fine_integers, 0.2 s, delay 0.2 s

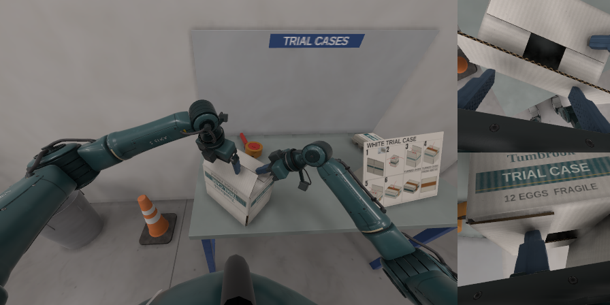R 524 -95 205, 38 60 -71, -85 53 0, 0. L 499 39 257, 28 -18 -94, -54 -84 0, 104. Base. Camera 115 4 607, 79 3 -62, 4 -100 0
52368,-9457,20536,-11656,21123,4829,0,49906,3854,25738,28900,-8393,4919,10366,0,0,0

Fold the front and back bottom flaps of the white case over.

52312,-9336,20156,-11717,21201,4907,35,52710,2039,21447,28201,-8090,6970,10385,12,11,1
